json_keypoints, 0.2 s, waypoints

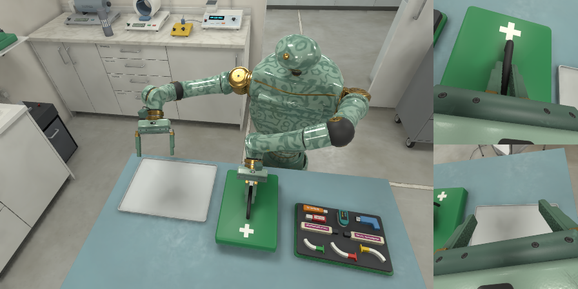R 613 -394 242, 70 32 -64, 42 -91 0, 110. L 581 -35 89, 72 17 -67, 22 -97 0, 14. Base. Camera 1100 92 931, -63 -30 -72, -39 92 -4
{"right": {"points": [529.1, -432.5, 318.4, 585.2, -334.8, 241.4, 640.2, -452.6, 241.8]}, "left": {"points": [494.7, -54.7, 170.2, 584.8, -51.1, 89.3, 577.3, -18.4, 89.3]}, "base": [0.0, 0.0, 0.000]}

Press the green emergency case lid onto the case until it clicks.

{"right": {"points": [528.4, -432.3, 318.8, 584.6, -334.7, 241.8, 639.6, -452.4, 242.2]}, "left": {"points": [495.3, -43.8, 207.0, 583.2, -26.6, 126.5, 577.2, -7.5, 126.6]}, "base": [-0.1, 0.2, 0.000]}
